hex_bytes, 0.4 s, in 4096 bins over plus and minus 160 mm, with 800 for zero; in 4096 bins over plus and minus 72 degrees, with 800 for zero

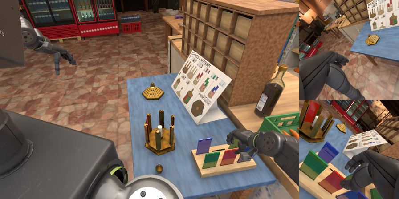R 286 535 389, -3 99 15, -17 -15 97, 26, tips 13 20 105, 20 59 105, 5 59 105, -9 34 55, -18 33 50. L -381 297 656, 0 100 0, -36 0 -93, 81, tips 13 10 103, 18 -89 104, 3 -90 105, -11 -90 102, -24 -88 86. Base. Camera 683, -4 60 80, 100 6 0

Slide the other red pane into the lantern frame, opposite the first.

80980C802800800800AC5800800800800800800800800800800800800800800800800800800800800800000800800800800800800800800800800800800800800800800800800
